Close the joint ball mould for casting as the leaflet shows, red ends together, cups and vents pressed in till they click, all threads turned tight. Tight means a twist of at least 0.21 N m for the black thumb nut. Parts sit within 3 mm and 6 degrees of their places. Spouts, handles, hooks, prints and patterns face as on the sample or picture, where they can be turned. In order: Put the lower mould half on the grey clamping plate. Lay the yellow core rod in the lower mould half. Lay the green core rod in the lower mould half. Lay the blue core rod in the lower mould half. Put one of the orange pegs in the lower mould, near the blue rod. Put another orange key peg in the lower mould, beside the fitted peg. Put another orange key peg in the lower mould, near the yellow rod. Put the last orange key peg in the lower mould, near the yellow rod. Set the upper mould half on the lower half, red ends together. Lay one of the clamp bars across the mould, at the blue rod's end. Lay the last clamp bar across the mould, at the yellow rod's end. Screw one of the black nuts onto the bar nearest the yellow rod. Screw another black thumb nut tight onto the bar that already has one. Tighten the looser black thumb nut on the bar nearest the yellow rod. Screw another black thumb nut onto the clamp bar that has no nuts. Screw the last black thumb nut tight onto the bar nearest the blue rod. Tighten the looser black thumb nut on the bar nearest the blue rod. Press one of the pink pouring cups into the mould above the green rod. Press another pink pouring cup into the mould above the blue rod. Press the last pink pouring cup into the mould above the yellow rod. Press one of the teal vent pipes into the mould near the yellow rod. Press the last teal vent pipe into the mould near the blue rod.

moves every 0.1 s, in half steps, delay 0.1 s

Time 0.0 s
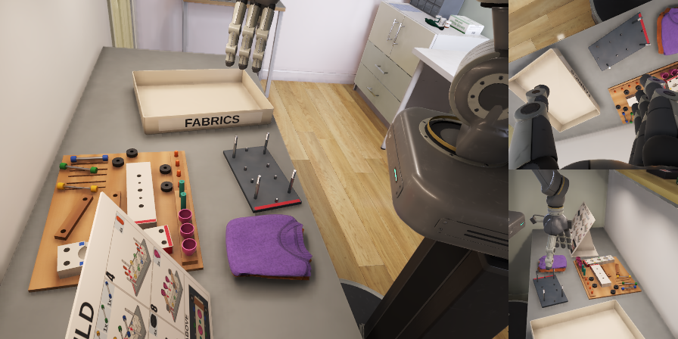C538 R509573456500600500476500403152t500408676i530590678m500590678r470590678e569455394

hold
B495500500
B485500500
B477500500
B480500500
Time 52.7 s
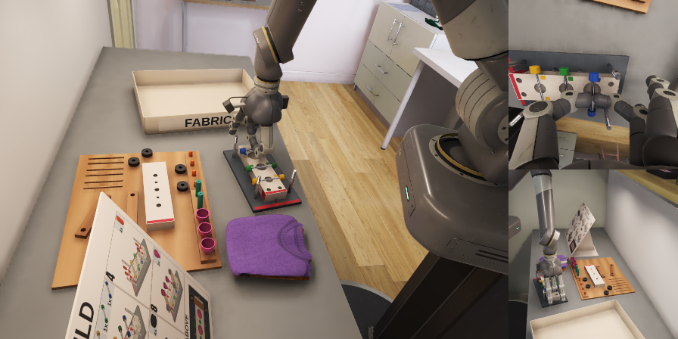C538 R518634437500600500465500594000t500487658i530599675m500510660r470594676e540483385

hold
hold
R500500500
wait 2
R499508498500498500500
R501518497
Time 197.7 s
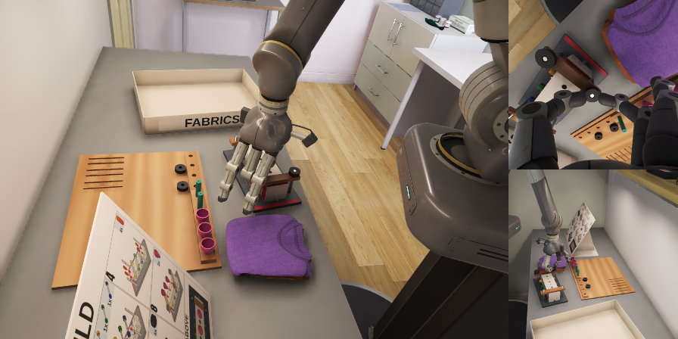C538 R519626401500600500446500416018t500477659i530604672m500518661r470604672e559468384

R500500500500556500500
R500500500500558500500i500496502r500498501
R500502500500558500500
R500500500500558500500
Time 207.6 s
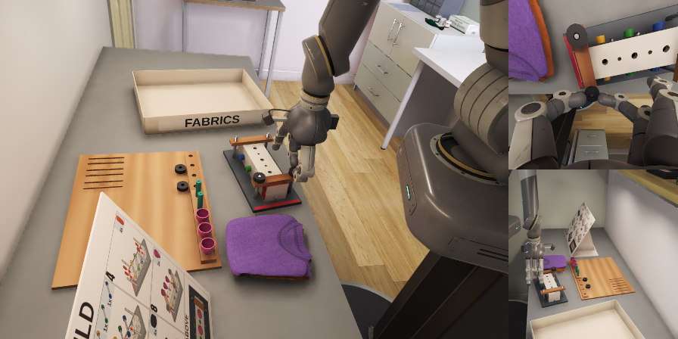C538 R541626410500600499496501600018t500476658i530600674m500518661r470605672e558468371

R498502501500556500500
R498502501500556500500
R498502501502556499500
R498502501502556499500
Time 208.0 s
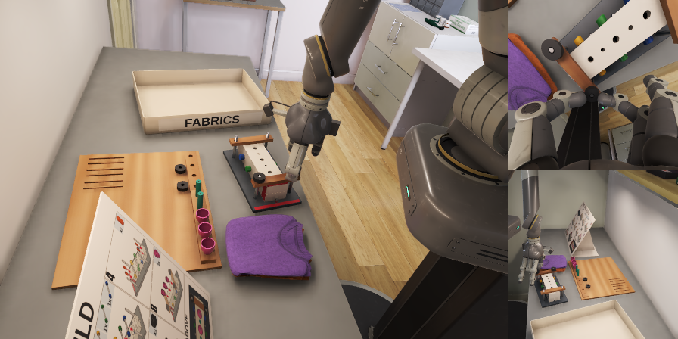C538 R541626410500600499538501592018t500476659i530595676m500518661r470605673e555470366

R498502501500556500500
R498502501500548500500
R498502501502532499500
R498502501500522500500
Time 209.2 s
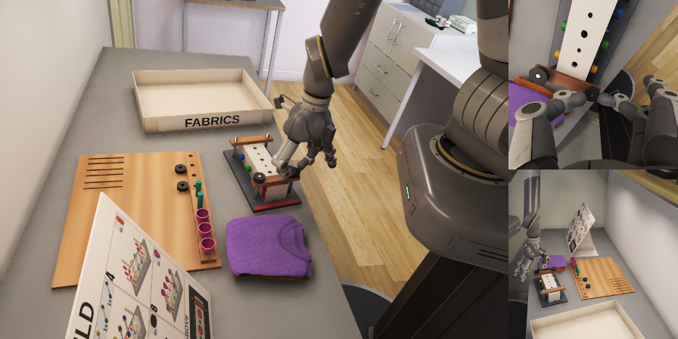C538 R541626410500600500576500565018t500477659i530595676m500518661r470605673e552472360

R498500501500530500500
R498502501500538500500
R498502501500542500500
R498502501500542500500
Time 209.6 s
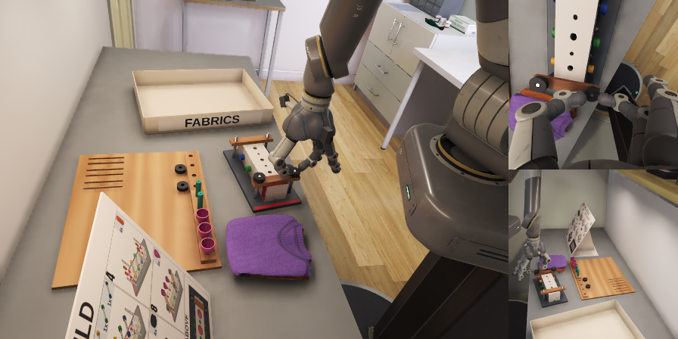C538 R541626410500600500588500547018t500477659i530595676m500518661r470605673e551473357

R498502501500540500500
R499502503499526498500
hold
R499502503500506500500
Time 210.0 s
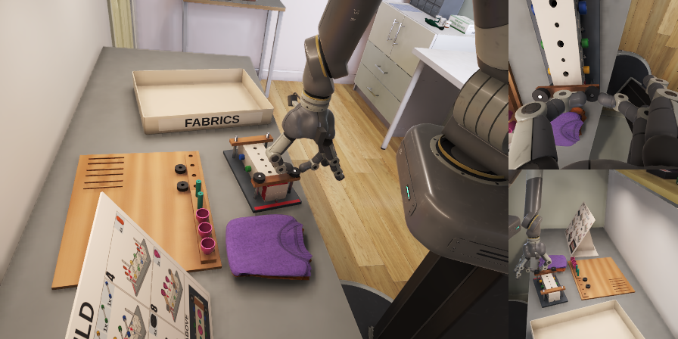C538 R541626409500600500596500527018t500477659i530595676m500518662r470604673e549476354

hold
hold
R500500500500500500500
hold
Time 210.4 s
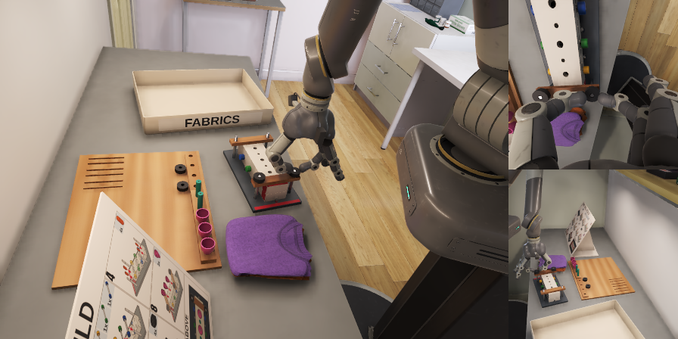C538 R541626409500600500596500527018t500477659i530595676m500518662r470604673e549476354

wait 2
Rt500515492m500476485
Rt500506497m500489495r500501499
R499500503500504500500t500499500m500501500r500501500
Rt500498500m500502500
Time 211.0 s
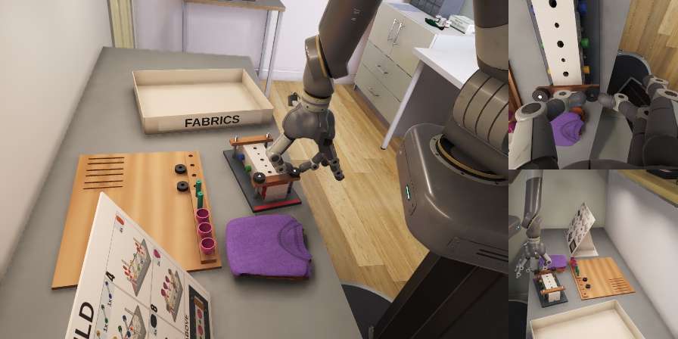C538 R541626409500600500596500527018t500476659i530595676m500518662r470603673e549475354

Rt500496500m500504500r500502499
R500502500t500495500m500505500
Rt500495499i500513493m500508499r500509494
Rt500498499i500517491m500505499r500514490
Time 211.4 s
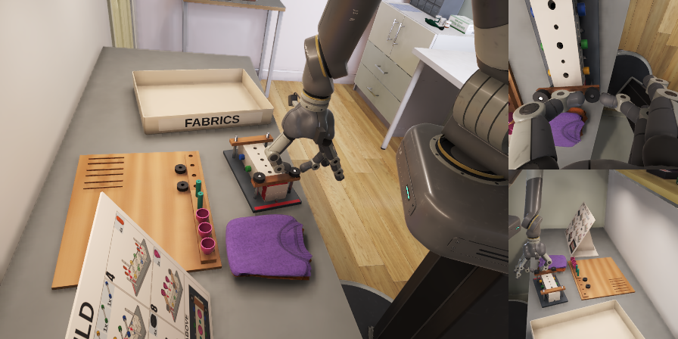C538 R541626410500600500597500525025t500473659i530595676m500522662r470605672e549476354

Ri500521487r500511492
Ri500516489r500508494
Ri500512491r500507494
R500498500i500509493r500507493
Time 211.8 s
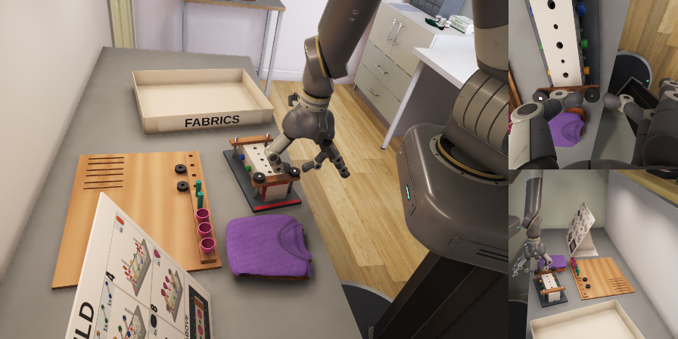C538 R541626410500600500597500525031t500472658i530617663m500526661r470618663e549476354

R500496500
R498488501r500505496
R494476500500496500500i500501499m500500499
R465472498500476500500
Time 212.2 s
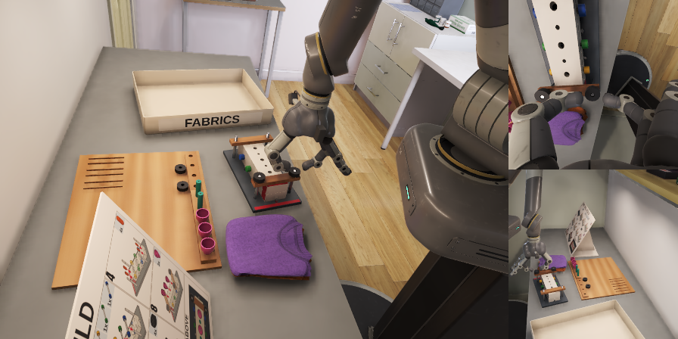C538 R541624410500600500597500526031t500472658i530623658m500526661r470620661e550475353

R431476494502454499500r500505496
R409486492501440497500i500502498
R403492492499434498500r500502498
R401498493500434500500
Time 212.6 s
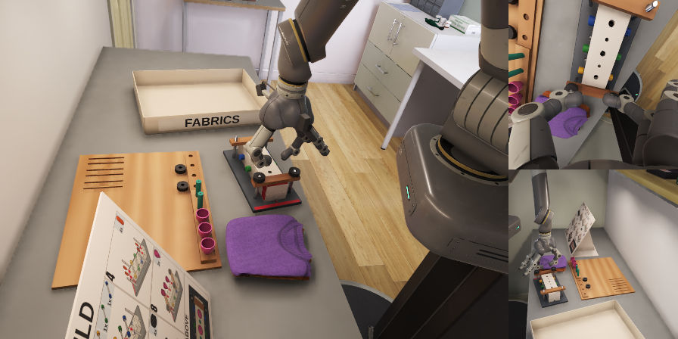C538 R525620408501600500581499559030t500472658i530623659m500525660r470625657e552474350

R401502493501434502500
R400506491500434500500
R401510493500434500500
R401516493501434502500
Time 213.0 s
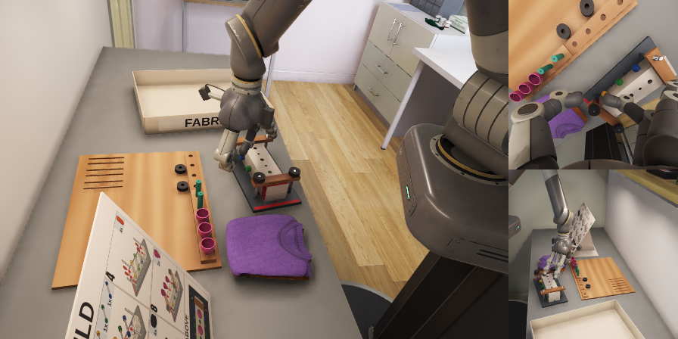C538 R503620407502600501541498591030t500472658i530623659m500526660r470625657e545479352

R403520492499434503500
R409528492499438503500
R419536495501446502500
R443542496501462502500
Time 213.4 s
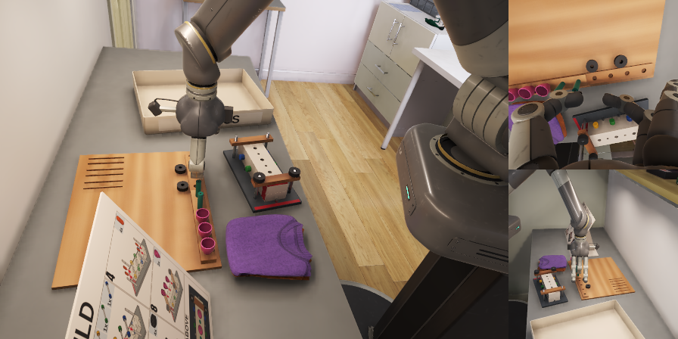C538 R482626405501600501492499600030t500472658i530623659m500526660r470625657e536487357

R465544498501476502500
R483534500499488503500
R496522500
R502510499
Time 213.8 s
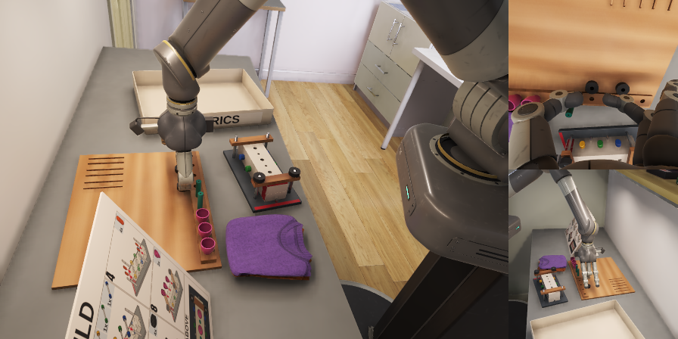C538 R475634404501600501475499597031t500472658i530623659m500526660r470625657e529494360

R503504501501502502500
hold
hold
hold
R500508500
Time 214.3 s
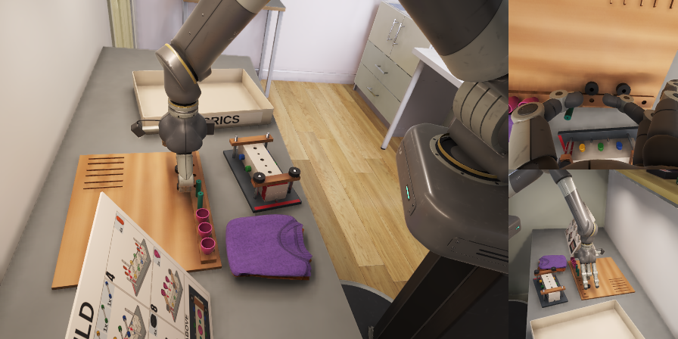C538 R475635404500600502476498597031t500472658i530623659m500526660r470625657e529495360

R500518500
R500524500
R500522500501500502500
R500516500e493510494
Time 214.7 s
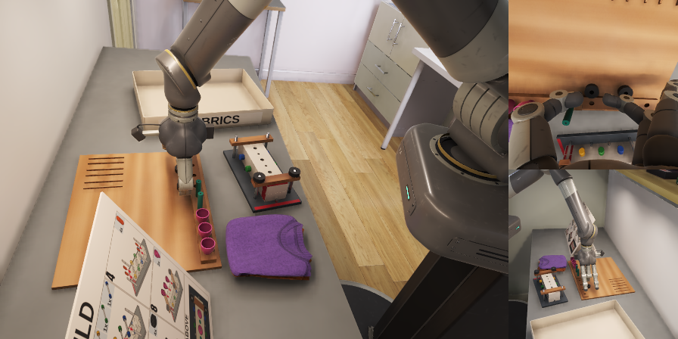C538 R475639404500600502476498597031t500472658i530623659m500526660r470625657e527497361

R502510499e495508493
Re497504499
hold
hold
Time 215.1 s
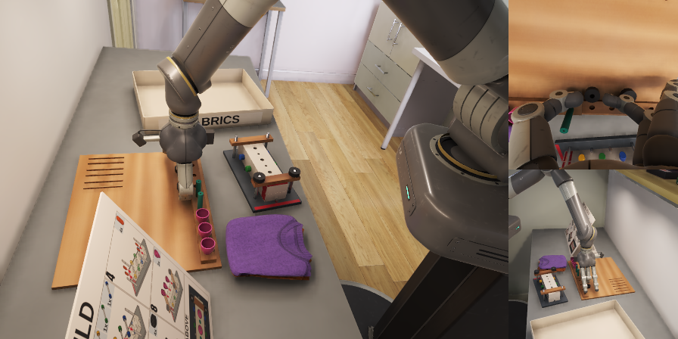C538 R475641404499600502476498597031t500472658i530623659m500526660r470625657e526498360

R500500500t500505500i500502498m500495500
hold
hold
Rt500503500m500495500
Rt500503500m500495500
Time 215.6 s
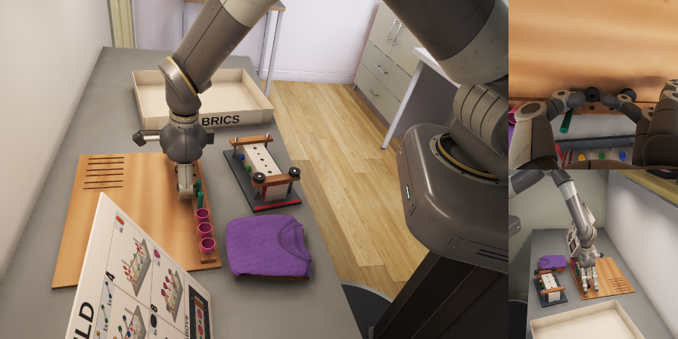C538 R475641404499600502476498597022t500476658i530622659m500521660r470625657e526498360

Rt500503500
Rt500499500m500499500
Rt500501499i500502498m500496498r500498502
Rt500504497i500498502m500492495r500493506
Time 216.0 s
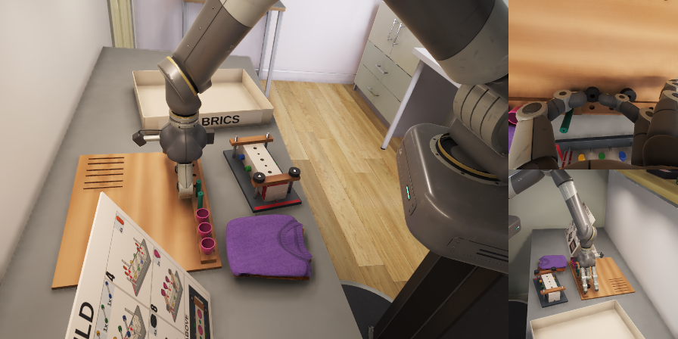C538 R475641404499600502476498597018t500477658i530622660m500519660r470625657e526498360

Rt500506496i500494505m500489494
R500490500i500491507r500493506
R500472500t500508496i500491506m500488495r500492506
R507448506500494500500i500494504r500492506
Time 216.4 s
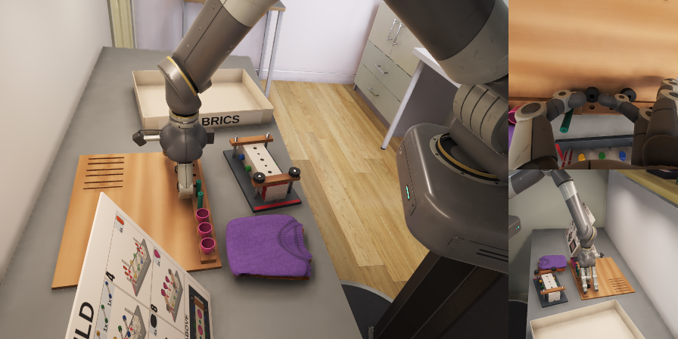C538 R475640404499600502476498597018t500476658i530616665m500518660r470618662e526498360

R520424518500486500500i500498502r500492506
R539418534499476498500i500501499r500492505
R558430551499464498500
R571446563499456498500i500499500r500497502
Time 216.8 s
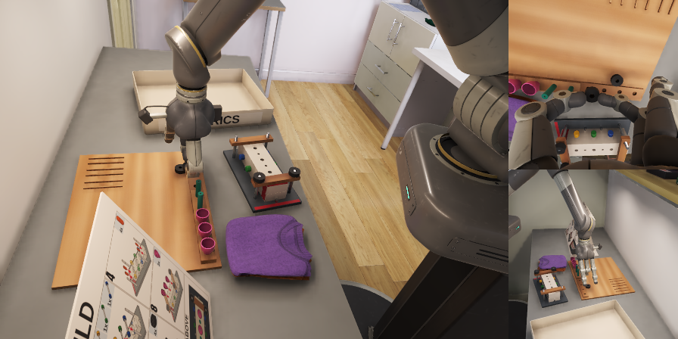C538 R480626408499600502466498594018t500477658i530607671m500518660r470610669e535487362

R577460567499450498500i500496502r500495502
R579470568499448498500i500494503r500495503
R581478572499448498500i500494503r500496502
R583486573499446498500i500494503r500495502
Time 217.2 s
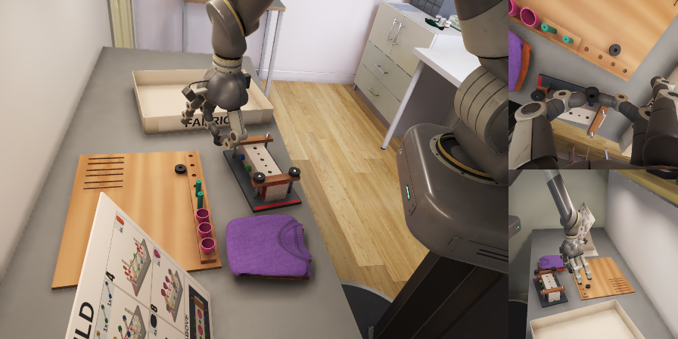C538 R496616423498600501434498575018t500477658i530604672m500518660r470603673e547475375

R583492571499446496500i500494503r500497501
R580498570501448497500i500495502r500497501
R577504567501450497500i500496502r500496502
R566514556499458498500
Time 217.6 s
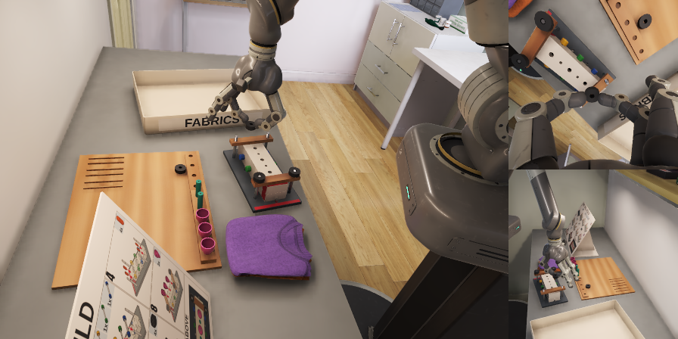C538 R515614439499600500409499542018t500477658i530597675m500518660r470598675e556470388

R545526541499472498500
R524530523501484497500
R509526507
R502516499
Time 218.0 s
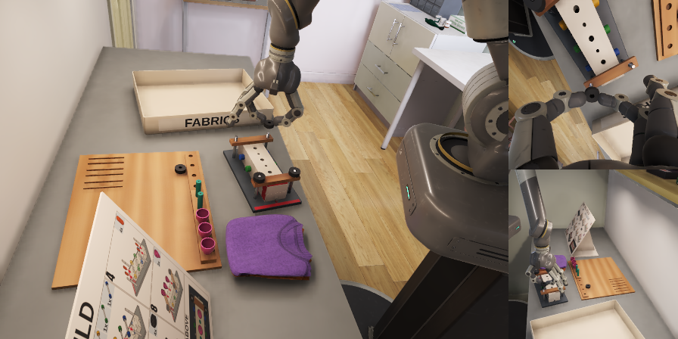C538 R525619448500600500402500519018t500477658i530595676m500518660r470595676e558472397

hold
hold
hold
hold
hold
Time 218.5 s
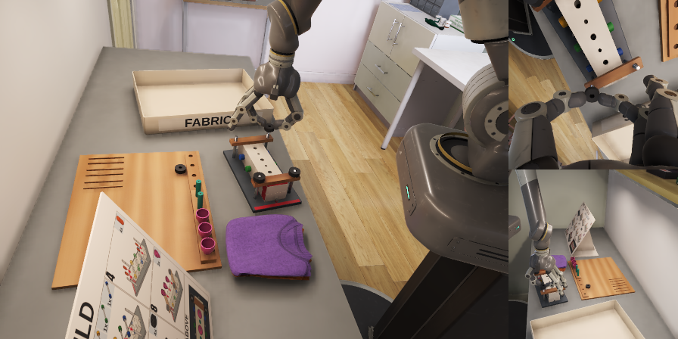C538 R526621448501600500402501519018t500477658i530595676m500518660r470595676e557473398

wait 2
R500506500
R499514503
R499516503
R500516500
R502512499501500502500
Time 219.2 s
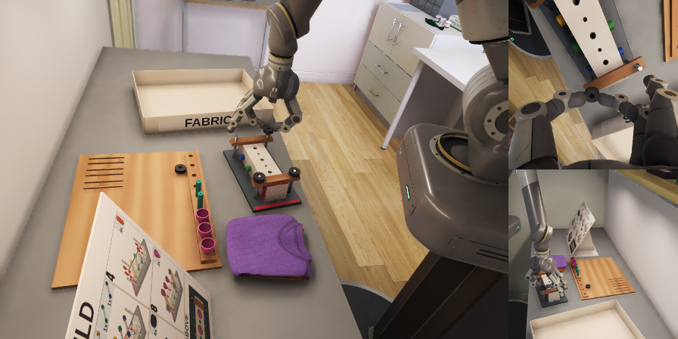C538 R525623448501600500402501519018t500477658i530595676m500518660r470595676e556474399

R500508500
hold
hold
R500500500500514500500i500499500m500487493e490504491
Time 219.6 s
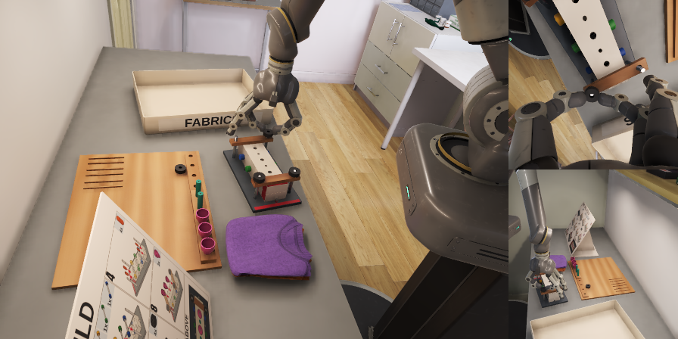C538 R526625448500600500402500519018t500476658i530595676m500518660r470595676e555475400

R501500502500536500500t500509496
R501500502500564500500
R501500502500590500500
R501500502500600500500
